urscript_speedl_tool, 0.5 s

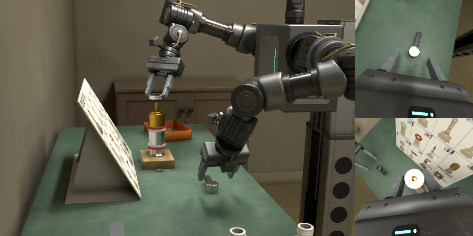R -62 227 1363, -27 79 -56, -90 0 44, 50. L 106 398 1096, -16 79 59, 97 0 25, 72. Base. Camera 1281, 0 22 98, 100 -1 0

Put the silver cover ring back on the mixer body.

speedl(in_tool([-0.023, 0.000, 0.030, 0.00, 0.00, 0.00]), a=5) # right
rq_move(162) # right
speedl(in_tool([0.001, 0.002, 0.050, 0.00, 0.00, 0.00]), a=5) # left
rq_move(88) # left
set_base([0.000, 0.000, 0.000])
